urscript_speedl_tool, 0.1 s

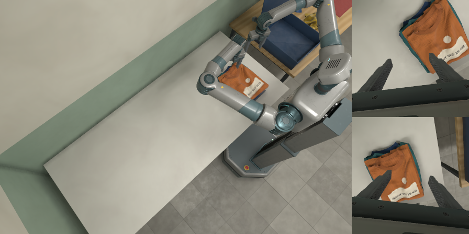R 540 1306 1004, 3 100 -3, 96 -2 28, 100. L 363 1310 844, 3 100 -2, 98 -2 21, 99. Base. Camera 2425, -1 94 35, 100 1 0

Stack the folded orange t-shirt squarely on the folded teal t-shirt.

speedl(in_tool([-0.082, 0.025, -0.043, 0.05, 0.06, -0.66]), a=5) # right
rq_move(47) # right
speedl(in_tool([-0.069, 0.030, -0.045, 0.01, 0.03, -0.60]), a=5) # left
rq_move(48) # left
set_base([0.000, 0.000, 0.00])
